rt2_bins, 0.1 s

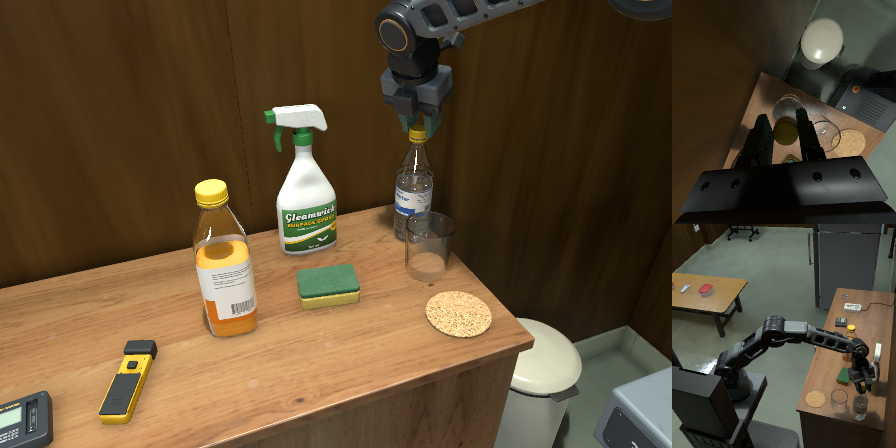R 142 -583 225, -31 -23 -92, -58 82 -1, 30. Camera 546 108 550, -28 -78 -55, -94 35 -2

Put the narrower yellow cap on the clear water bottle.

0 128 129 128 128 129 88 255
